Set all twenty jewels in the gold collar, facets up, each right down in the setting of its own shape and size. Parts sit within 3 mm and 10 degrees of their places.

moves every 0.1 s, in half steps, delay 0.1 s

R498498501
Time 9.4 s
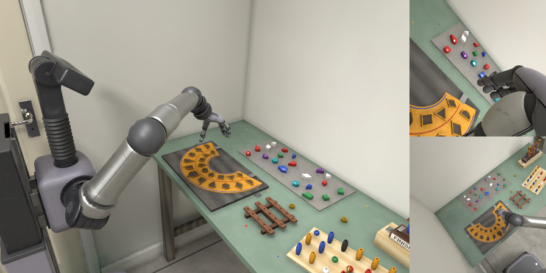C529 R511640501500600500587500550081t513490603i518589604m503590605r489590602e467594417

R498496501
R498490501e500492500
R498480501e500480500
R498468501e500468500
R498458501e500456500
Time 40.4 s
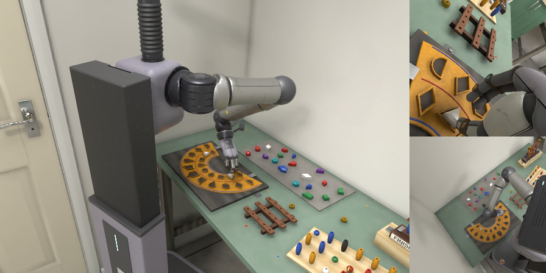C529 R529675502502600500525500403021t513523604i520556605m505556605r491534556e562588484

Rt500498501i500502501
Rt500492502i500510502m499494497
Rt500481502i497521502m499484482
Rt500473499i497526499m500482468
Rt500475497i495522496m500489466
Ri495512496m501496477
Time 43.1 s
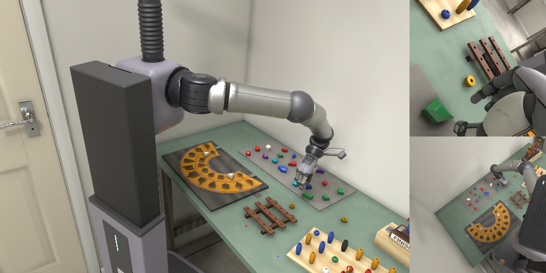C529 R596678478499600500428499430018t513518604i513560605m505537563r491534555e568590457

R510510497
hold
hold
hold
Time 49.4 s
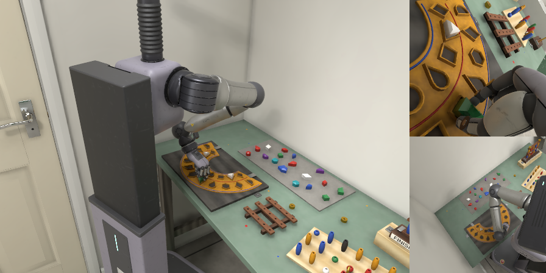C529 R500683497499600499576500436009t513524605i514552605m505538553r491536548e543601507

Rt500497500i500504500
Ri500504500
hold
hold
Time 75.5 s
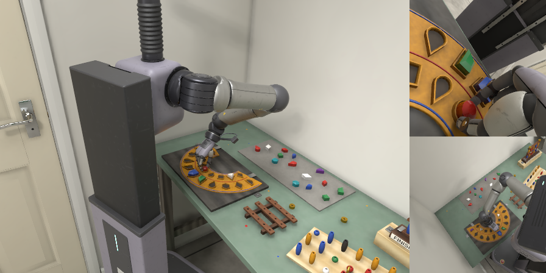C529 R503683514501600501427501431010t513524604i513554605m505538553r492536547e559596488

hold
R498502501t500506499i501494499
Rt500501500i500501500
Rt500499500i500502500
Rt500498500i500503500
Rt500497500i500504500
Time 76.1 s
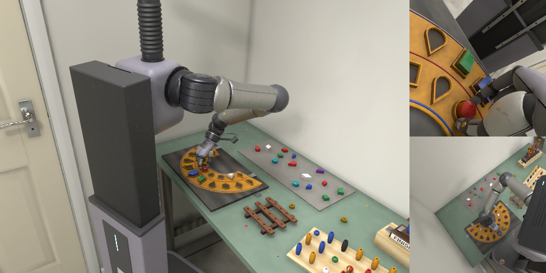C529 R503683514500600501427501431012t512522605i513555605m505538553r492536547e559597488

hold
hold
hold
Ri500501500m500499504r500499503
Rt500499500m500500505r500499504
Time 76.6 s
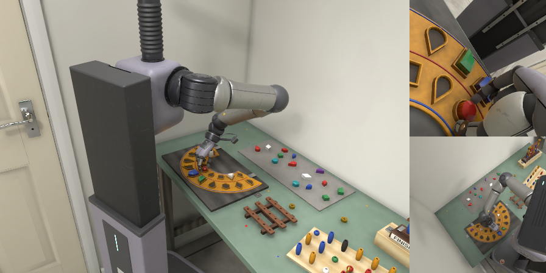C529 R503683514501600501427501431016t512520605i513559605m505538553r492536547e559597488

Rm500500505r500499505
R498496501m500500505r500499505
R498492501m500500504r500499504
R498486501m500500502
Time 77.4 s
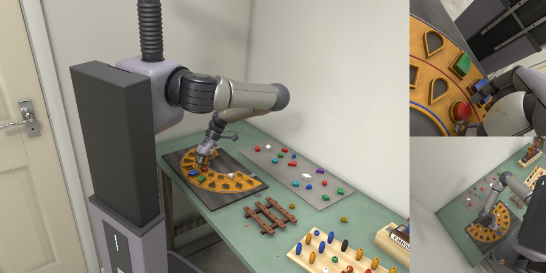C529 R504680514500600502428501431017t512519605i513560605m505537562r492533555e559595487

R604474535494438494500
R637482546492418490500
R660488553491404486500
R674492557493398485500
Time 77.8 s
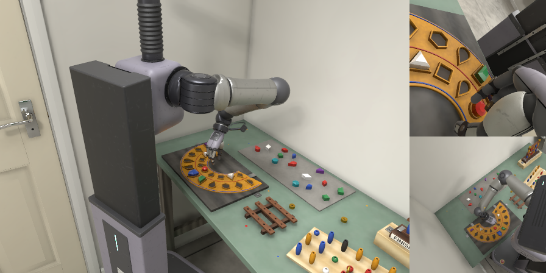C529 R517676518503600500450501413017t512519605i513560605m505537562r492534555e559590490

R681494558496394482500
R683496558499394484500
R685496557501392483500
R685496557503392482500
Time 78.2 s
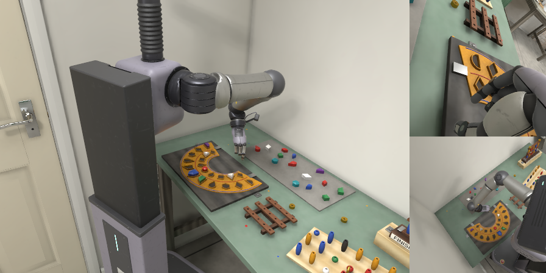C529 R546675528510599502504501400017t512519605i513560605m505537562r492534555e556586496

R685498557505390484500
R685500557507390483500
R679504553508394485500
R665508549508402487500
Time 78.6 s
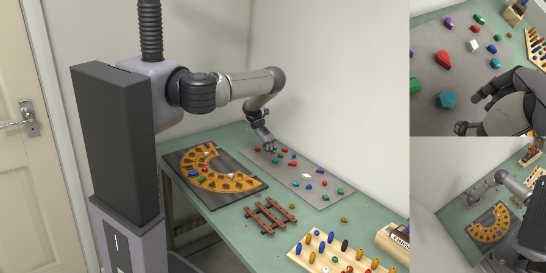C529 R575676537514598512559501419017t512519605i513560605m505537562r492534555e556583495

R637514539508418491500
R600518528506440494500
R561518518505462496500
R530516509
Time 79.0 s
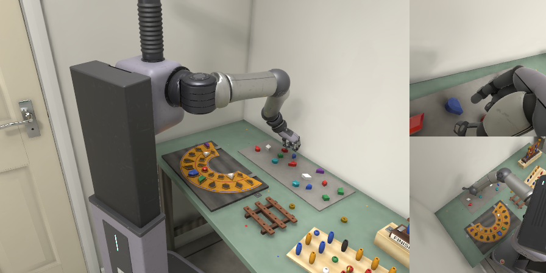C529 R598678544511597521589500454017t512519605i513560605m505537562r492534555e559585491

hold
R503506501
R498502501502498499500
hold
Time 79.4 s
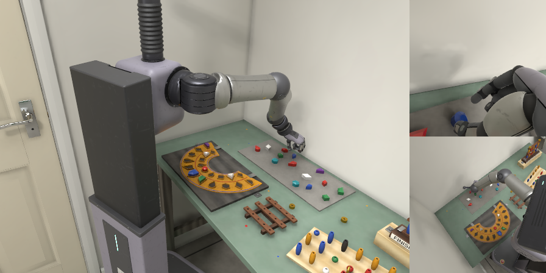C529 R603680546510597524592500462017t512519605i513560605m505537562r492534555e559587491

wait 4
R498496501
hold
hold
R497506499500506500500
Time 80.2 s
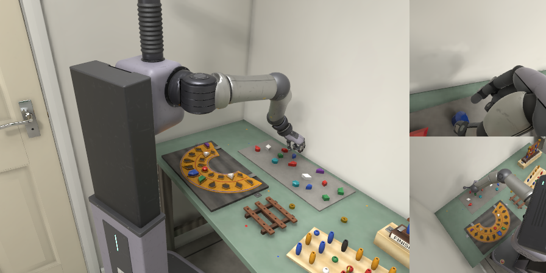C529 R603680546510597524593500462017t512519605i513560605m505537562r492534555e559587491

R496516499500512500500
R496526499500512500500
R496528499500510500500t500505500i500497500
R498522501499506498500i500490500
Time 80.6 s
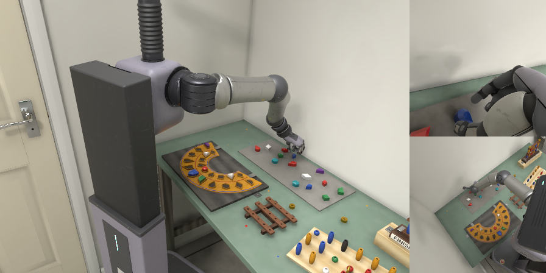C529 R602683546511597524591500458017t512519605i513560605m505537562r492534555e558590492

R496516499t500505500
Rt500505500i500496500
Ri500497500
Rt500502499i500497499
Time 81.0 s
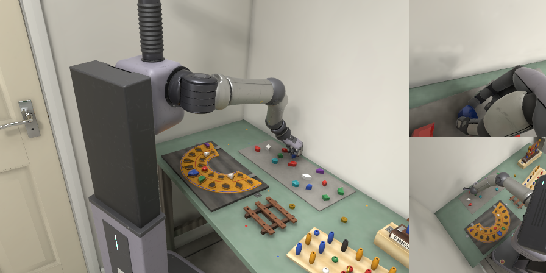C529 R602686546512597523590500456008t512524605i513552605m506537562r492534555e556593493

Rt501506498i502491497m500500498r500500498
Rt501511496i502487495m500500497
Rt501512496r500500497
R498498501m500500497
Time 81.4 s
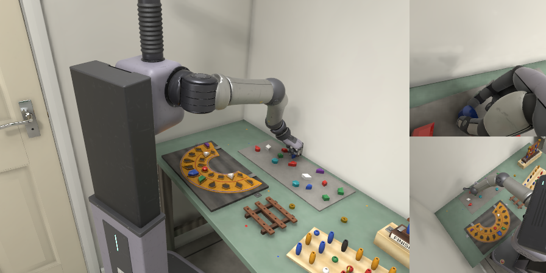C529 R602686545512597523590500456006t512525604i513550605m506537560r492534554e556593494

Rr500500498
R498496501m500500497r500500498
R498486501r500500498
R497472499
R491458497500496500500m500500498r500500498
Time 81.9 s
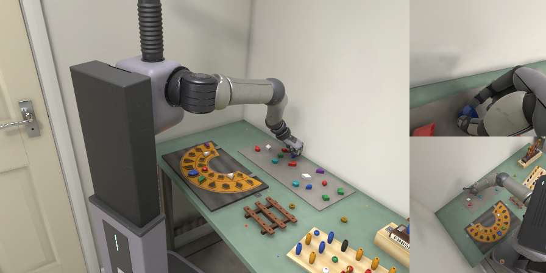C529 R602685546512597523590500456006t512525604i513550605m506537557r492534551e556593494

R479452494500488500500
R453450490500470500500e529440459
R423456483500450500500m500500498r500501498
R386468474500426500500
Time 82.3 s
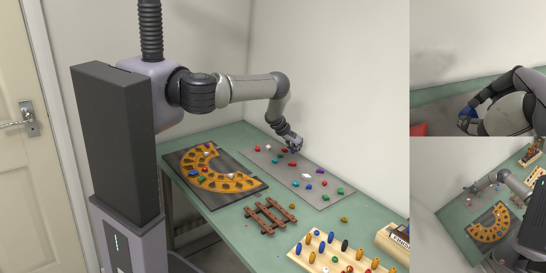C529 R600679545511597524592500461006t512525604i513550605m506537555r492534549e559585490

R359480468501408502500
R340490466501396502500
R331496465501392502500m500501499r500501500
R326498464501390502500e515486444
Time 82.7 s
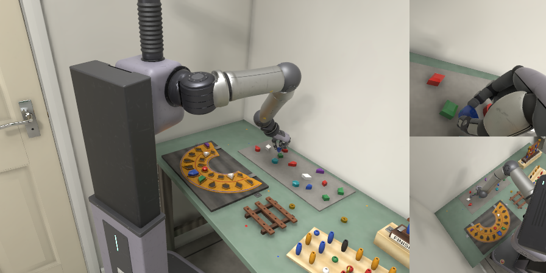C529 R581675541500597526600499505006t512525604i513550605m506537553r492535547e564576480

R328498464501390502500e513496449
R329498466501388502500
R329500466501388502500
R329500466500388500500
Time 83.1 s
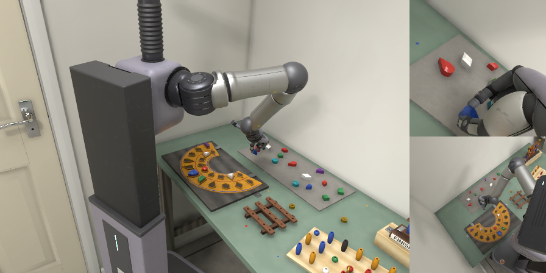C529 R553675535485597521580499561007t512525604i513550605m506538552r492535547e566574473

R329500466500388500500
R329502466500388500500
R331504467500390500500
R343508470500396500500
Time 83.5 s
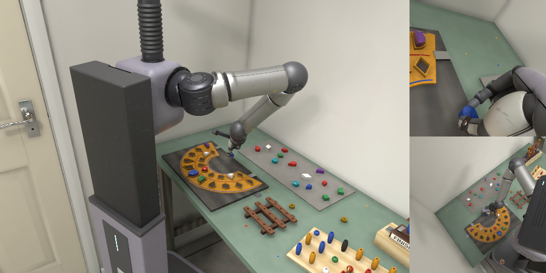C529 R526675529475597509530499595007t512525604i513550605m506538552r492535547e565573474

R358512473500406500500
R392514479500428500500
R425514484500450500500
R458512493
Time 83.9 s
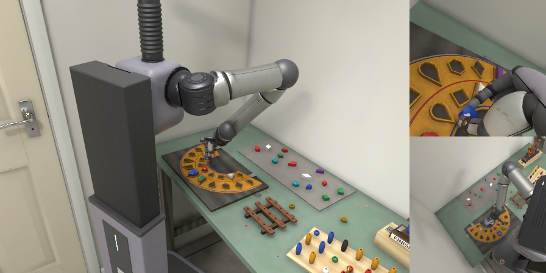C529 R503676524475597495478499598007t512525604i513550605m506538552r492535547e562575486

R480510496
hold
R496504501499498503500
hold
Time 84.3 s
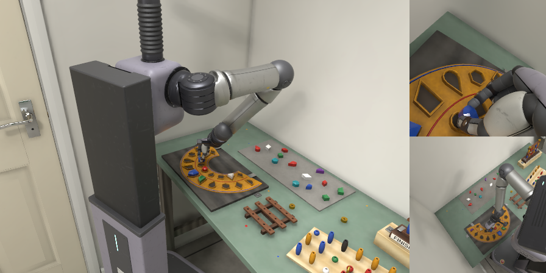C529 R498678523475597492467499595007t512525604i513550605m506538552r492535547e560577489

R498500501
R498500501500500500500
hold
hold
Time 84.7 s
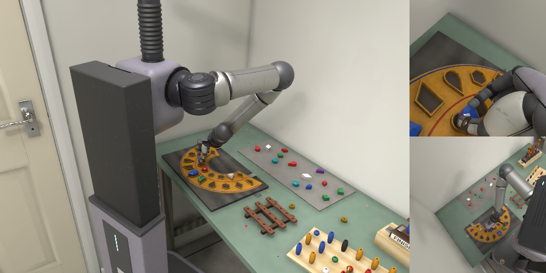C529 R498678523474596492467499594007t512525604i513550605m506538552r492535547e560577489

hold
R499502498502504499500
R499508498502508499500e506514492
R499512498502512499500t502512497r500501499e507524489
R500514500504512501500e510526491
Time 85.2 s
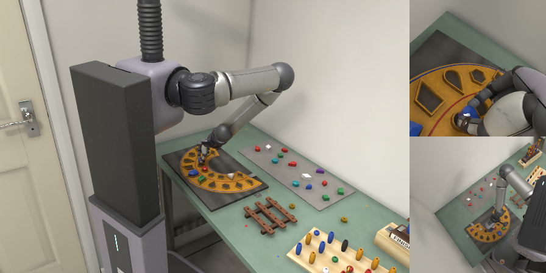C529 R498679523474596493469499595007t512525604i513550605m506538552r492536547e560578488

R500514500503510501500e502524493
R498514501e501522496
R498514501
R498514501
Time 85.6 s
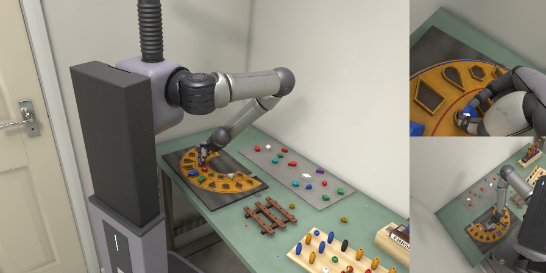C529 R498681523473596496474497597007t513525604i513550605m506538552r492536546e561582487

hold
hold
hold
hold
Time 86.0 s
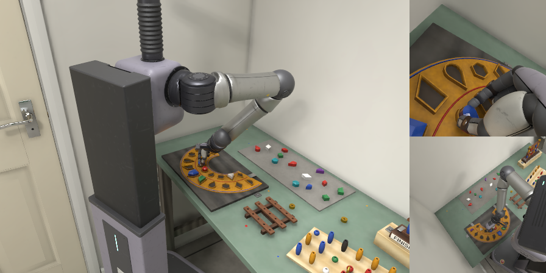C529 R498683523474596496474497597007t513525604i513550605m506538552r492536546e561584487

hold
hold
R500502500
hold
hold
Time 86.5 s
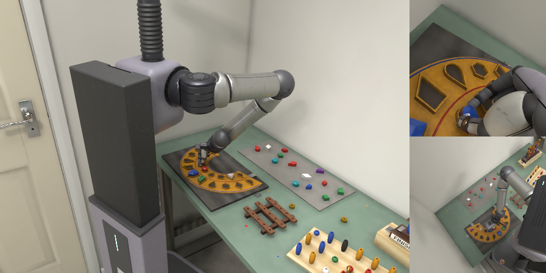C529 R498683523474596496474497597007t513525604i513550605m506538552r492536546e561584487

hold
Rt501506499i501494499
Rt500499500i500499500
Rt500498500i500501500
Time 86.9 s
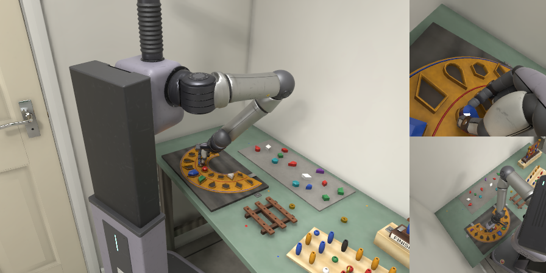C529 R498683523473596496474497597007t513525604i513551605m506538552r492536546e561584487

R498502501t500497500i500502499
Rt500497500i500503500
Ri500502500
hold
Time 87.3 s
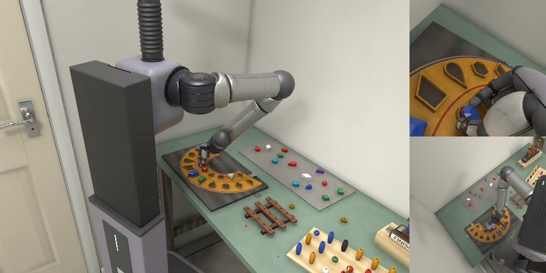C529 R499683523473596496474497597012t512522604i513554605m506538552r492536546e561584487

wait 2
R498498501
hold
R498496501i500502500m500499503r500499502
R498492501m500498506r500498505
R498486501i499503500m500498506r500498506
R502478499501502497500m499500506r500498505
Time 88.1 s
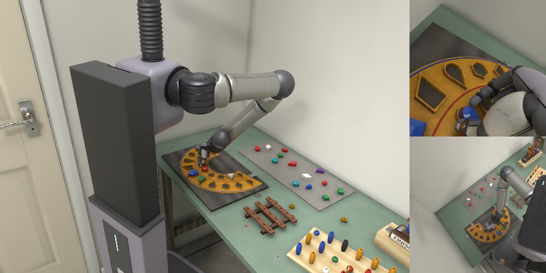C529 R498683523473596496474497597013t512521604i513556605m506536557r492535550e561584487

R510468499i500501500m500500502r500499504
R531464498502504493500t500498500i500502500m500500502r500500503
R562464497503506489500m500500502
R597472495503510482500
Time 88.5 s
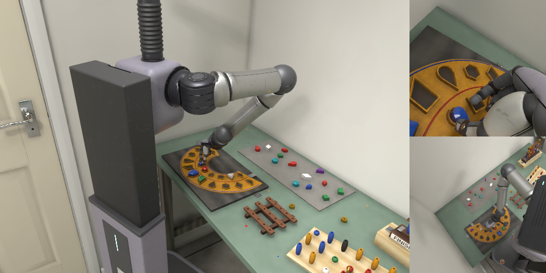C529 R501678523476597497475497597015t512520604i513558605m506536560r492534555e562579486

R630480493503514478500
R653488492504518473500
R665494490503520470500
R670496491502520468500
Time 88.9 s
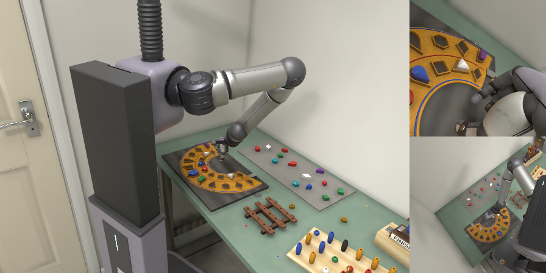C529 R522675522487599500483497598016t512519604i513559605m505536562r492534555e565571476

R670498491502518468500e507476439
R672498492502518468500e505484446
R671498490500518468500e504492454
R671498490500520468500
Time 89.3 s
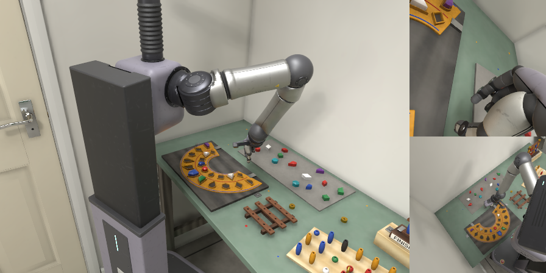C529 R550675521504600502492498600016t512519604i513559605m505536562r492534555e566566466

R672498492498520467500
R672498492498520467500
R672498492498518467500
R672500492498518467500
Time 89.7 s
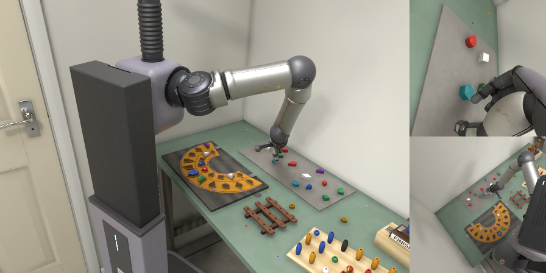C529 R578675520521598500503499600016t512519604i513559605m505536562r492534555e567566462

R672502492496518468500
R664506493496518468500
R652510494496518470500
R625516497496514476500
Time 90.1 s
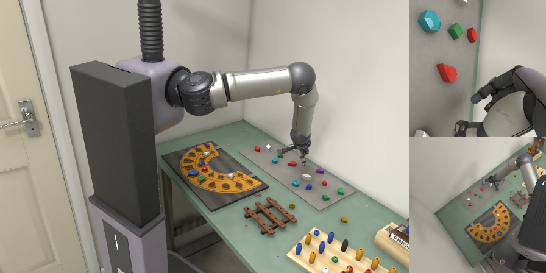C529 R606676518537593495512500599016t512519604i513559605m505536562r492534555e567571463

R590518498496510482500
R554518499498506488500
R525516500
R508510499
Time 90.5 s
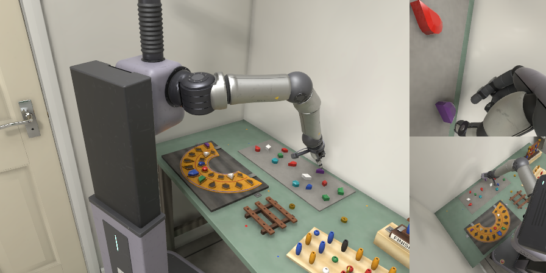C529 R621679517546589491518500598016t512519604i513559605m505536562r492534555e568579466

R500506500
hold
hold
hold
